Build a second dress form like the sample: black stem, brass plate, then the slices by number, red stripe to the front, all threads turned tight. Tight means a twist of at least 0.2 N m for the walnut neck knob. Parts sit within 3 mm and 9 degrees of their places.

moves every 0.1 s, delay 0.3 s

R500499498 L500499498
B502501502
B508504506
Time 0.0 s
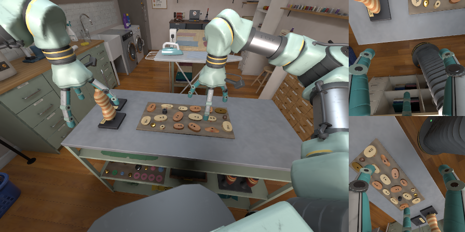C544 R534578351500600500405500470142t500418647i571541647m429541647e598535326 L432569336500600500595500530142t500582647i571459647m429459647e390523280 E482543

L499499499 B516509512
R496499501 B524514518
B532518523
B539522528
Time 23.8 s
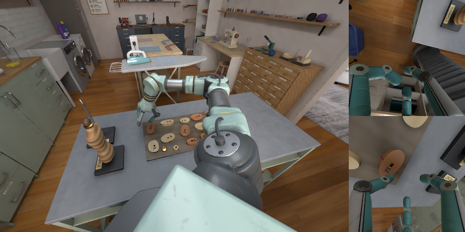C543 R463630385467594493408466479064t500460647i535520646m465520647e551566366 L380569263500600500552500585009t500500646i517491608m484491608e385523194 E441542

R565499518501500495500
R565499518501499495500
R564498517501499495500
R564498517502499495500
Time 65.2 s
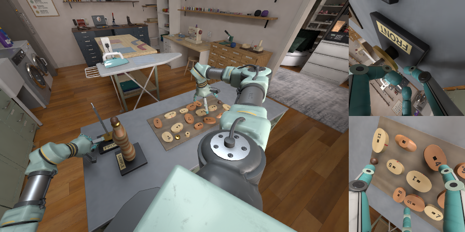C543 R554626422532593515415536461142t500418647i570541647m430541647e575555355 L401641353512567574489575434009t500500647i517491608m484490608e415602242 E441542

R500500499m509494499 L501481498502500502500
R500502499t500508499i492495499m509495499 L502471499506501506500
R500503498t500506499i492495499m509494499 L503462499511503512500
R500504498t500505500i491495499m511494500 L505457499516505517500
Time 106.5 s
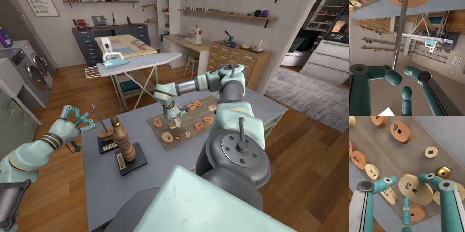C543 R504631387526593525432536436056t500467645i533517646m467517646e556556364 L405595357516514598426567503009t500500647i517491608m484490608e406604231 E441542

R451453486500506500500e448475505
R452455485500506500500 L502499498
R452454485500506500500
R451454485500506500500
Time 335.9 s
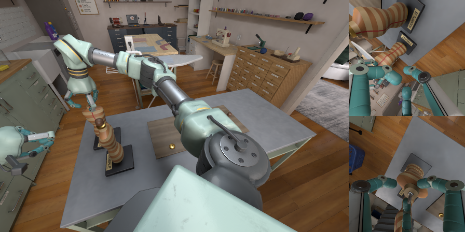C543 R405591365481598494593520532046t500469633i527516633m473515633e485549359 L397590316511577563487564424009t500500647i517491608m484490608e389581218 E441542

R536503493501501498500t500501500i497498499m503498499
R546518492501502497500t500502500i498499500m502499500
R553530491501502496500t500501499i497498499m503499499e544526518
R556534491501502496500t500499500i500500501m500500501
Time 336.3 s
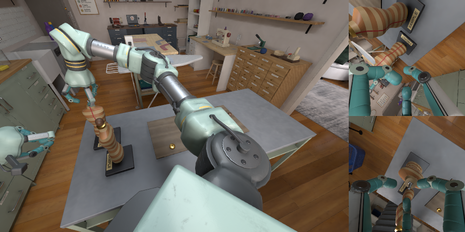C543 R410583364481598495593519532047t500469633i527516633m473515633e491545362 L397590316511577563487564424009t500500647i517491608m484490608e389581218 E441542

R557536490500502496500t500501500
R558537490500502496500
R557536489500502496500
R557535490501502496500
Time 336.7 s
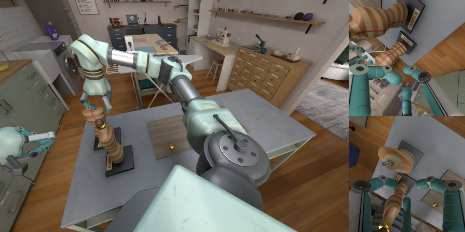C543 R428595361485599497594515530043t500470633i525514632m475514632e508554367 L397591316511577563487564424009t500500647i517491608m484490608e389582218 E441542

R557536490
R558536490501502496500
R558536490
R557535490501502496500
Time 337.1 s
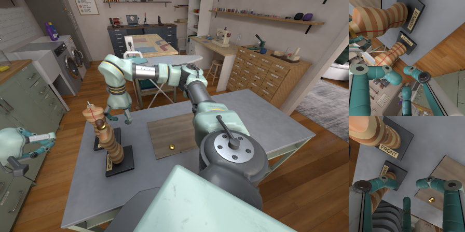C543 R448608358489599498595511528042t500471633i525515633m474514633e526561369 L397591316511577563487564424009t500500647i517491608m484490608e389582218 E441542

R557536490500502496500
R557536490501502496500
R557536491501502496500
R556535491501502496500
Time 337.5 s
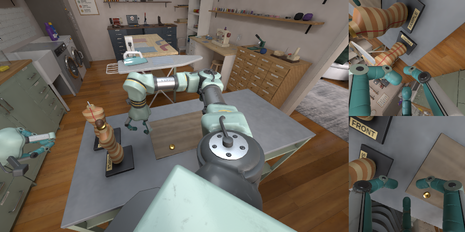C543 R468621355493600499596507526042t500471633i525515633m474514633e544564367 L397591316511577563487564424009t500500647i517491608m484490608e388582218 E441542

R551532491
R544527492500501497500
R532519494500501498500
R521512496
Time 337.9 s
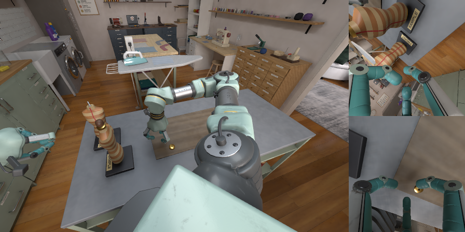C543 R485633353497600500597503524042t500471633i525515633m474514633e556563364 L397591316511577563487564424009t500500647i517491608m484490608e388582218 E441542

R511505497
hold
hold
hold
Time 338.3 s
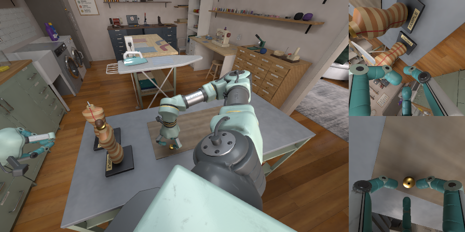C543 R498641351500600500597500522042t500471633i525515633m474514633e564561361 L397591316511577563487564424009t500500647i517491608m484490608e388582218 E441542

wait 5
R500503499
R500508499
R501515499
R501519500
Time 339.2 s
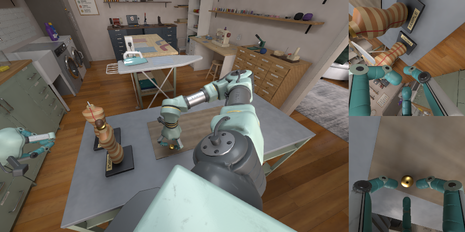C543 R499642351500600500597500522042t500471633i525515633m474514633e565561361 L397591316511577563487564424009t500500647i517491608m484490608e388582218 E441542

R501517499
R500511499501500500500
R500504498
R500501499
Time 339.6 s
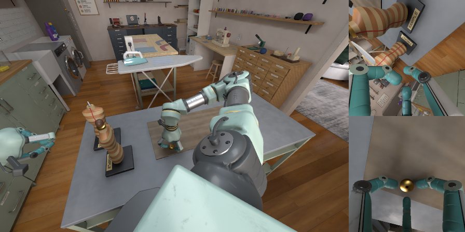C543 R499647351500600500597500522042t500471633i525515633m474514633e564562361 L397591316511577563487564424009t500500647i517491608m484490608e388582218 E441542

hold
Rt500504500i496498500m504498500
Rt500512500i489494500m511494500
R500500499t500512500m511494500
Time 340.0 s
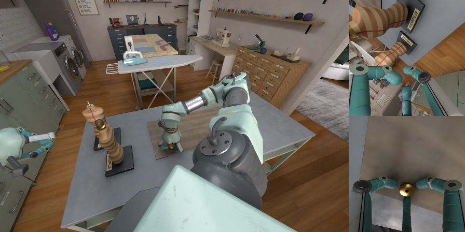C543 R499650351500600501597500522042t500471633i525515633m474514633e563563361 L397591316511577563487564424009t500500647i517491608m484490608e388582218 E441542

Rt500510500i489493500m511494500
Rt500497499i498499498m502499498
Rt500499497i496497496m504497496
Ri495497495m505497495
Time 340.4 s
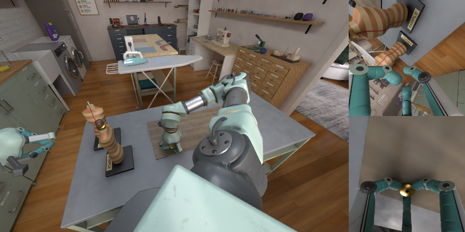C543 R499650351500600501597500522026t500480634i518511634m481511634e563564362 L397591316511577563487564424009t500500647i517491608m484490608e388582218 E441542

Ri496498497m504498497
Ri496499498
hold
hold
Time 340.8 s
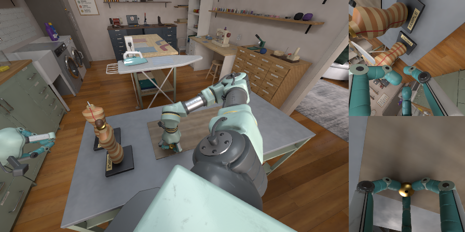C543 R499650351500600500597500522027t500478632i518509632m481510632e563564362 L397591316511577563487564424009t500500647i517491608m484490608e388582218 E441542

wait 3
R501498498
R501497498
R501494498
R499488499
R497481499m504498498
R490472501
R482464502
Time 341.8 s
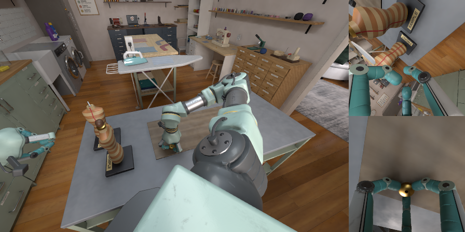C543 R499650351500600501597500522027t500478632i518510632m481510632e563563361 L397591316511577563487564424009t500500647i517491608m484490608e388582218 E441542

R471458503
R462455504i497499498
R456455506
R453454506
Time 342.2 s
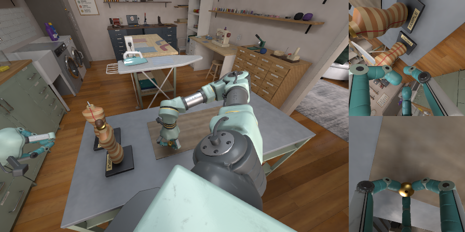C543 R496642351500600501597500522027t500478632i518510632m481510632e563562362 L397591316511577563487564424009t500500647i517491608m484490608e388582218 E441542

R452454506
R451453506
R451454506
R451454506
